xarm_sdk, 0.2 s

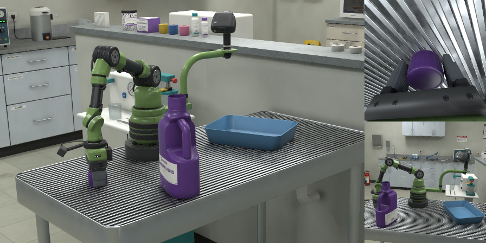R 130 -300 18, 0 1 -100, -91 41 0, 64. Camera 1646 -1213 649, -75 62 -25, 64 76 -3
arm.set_servo_cartesian([129.9, -300.0, 18.2, 179.9, 0.4, -114.2])
arm.set_gripper_position(578)

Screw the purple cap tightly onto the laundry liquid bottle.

arm.set_servo_cartesian([129.9, -300.0, 18.3, 179.9, 0.4, -114.2])
arm.set_gripper_position(425)
